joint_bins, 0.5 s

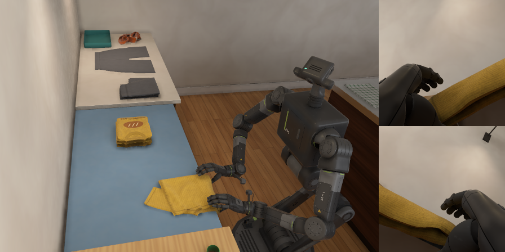R joints 27 34 -82 94 -84 -68 127, 467 -88 -2, 89 20 -41, 42 0 91, 85, tips 15 -3 125, 21 96 125, 4 96 125, -13 97 122, -27 96 107. L joints 21 33 -72 93 -89 -61 127, 468 89 -2, 89 -21 -41, -42 0 -91, 84, tips 15 3 125, 21 -96 126, 4 -97 125, -13 -97 122, -28 -96 106. Torso joints 277. Base. Camera 910 1098 1153, -24 -80 -55, -97 24 6

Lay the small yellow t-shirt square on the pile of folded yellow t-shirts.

129 131 131 137 132 130 121 224 128 128 128 128 128 128 128 128 128 128 128 128 128 128 128 128 131 131 138 133 131 120 224 128 128 128 128 128 128 128 128 128 128 128 128 128 128 128 128 128 128 128
